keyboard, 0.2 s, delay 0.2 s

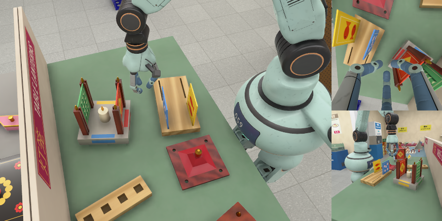R -71 631 608, 3 100 -1, -99 3 -10, 22, tips 0 -19 147, 17 10 147, -16 9 146. Base. Camera 1630, 0 78 62, 100 -1 0

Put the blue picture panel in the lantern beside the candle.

> d23 f18 w2 q1 x1
